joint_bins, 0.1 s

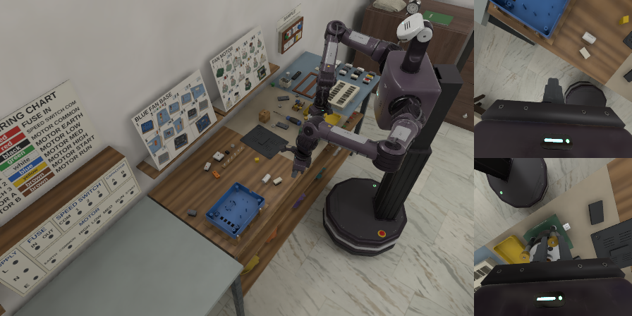R joints 104 26 -113 115 -70 5 54, 392 -72 140, 0 0 -100, 83 56 0, 21. L joints 121 65 -119 101 -79 3 119, 512 375 237, 20 6 -98, -7 -99 -8, 0. Torso joints 759. Base. Camera 562 1321 1440, 14 -64 -76, -99 -14 -6

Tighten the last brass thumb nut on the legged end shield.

127 127 128 128 128 128 129 69 128 128 128 128 128 128 128 0 128 128 128 128
